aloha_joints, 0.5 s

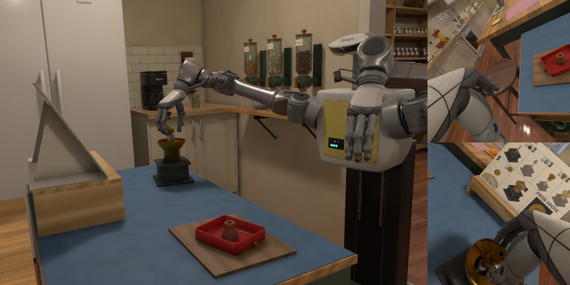R joints 74 99 -59 120 84 -66 45, 590 -436 194, 0 0 -100, 100 0 0, 46, tips 13 20 134, 25 82 135, 7 82 135, -11 43 71. L joints 82 78 -53 135 76 -100 92, 560 272 211, 0 0 -100, -94 -35 0, 104, tips 9 10 133, 25 -112 135, 6 -113 135, -11 -113 131. Torso joints 536. Base. Camera 1326 688 390, -63 -76 -18, -77 64 -4
[1.427, 1.367, -0.929, 2.351, 1.319, -1.746, 1.609, 1.00, 0.009, 0.010, 0.133, 0.025, -0.112, 0.135, 0.006, -0.113, 0.135, -0.011, -0.113, 0.131, 1.287, 1.734, -1.026, 2.099, 1.467, -1.143, 0.782, 0.44, 0.013, 0.020, 0.134, 0.025, 0.082, 0.135, 0.007, 0.082, 0.135, -0.011, 0.043, 0.071, 0.536, 0.000, 0.000, 0.000]

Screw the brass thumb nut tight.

[1.428, 1.368, -0.928, 2.353, 1.321, -1.747, 1.611, 1.00, 0.009, 0.010, 0.133, 0.025, -0.112, 0.135, 0.006, -0.113, 0.135, -0.011, -0.113, 0.131, 1.252, 1.807, -1.019, 2.093, 1.514, -1.095, 0.707, 0.44, 0.014, 0.019, 0.134, 0.025, 0.082, 0.135, 0.006, 0.081, 0.135, -0.011, 0.043, 0.071, 0.536, 0.000, 0.000, 0.000]
